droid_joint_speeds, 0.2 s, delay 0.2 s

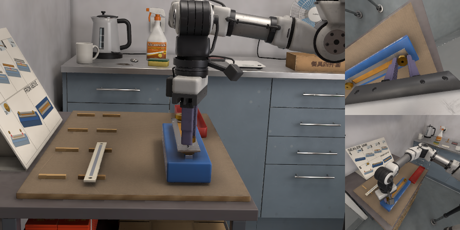R joints -7 97 -88 101 -82 90 -74, 510 429 98, 0 0 -100, -3 100 0, 25. Torso joints 648. Base. Camera 316 1296 349, 25 -94 -23, -96 -26 4

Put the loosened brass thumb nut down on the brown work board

[0.01, 0.07, 0.07, -0.03, 0.08, 0.06, 0.01, 0.82, 0.000, 0.000, 0.000, 0.00]
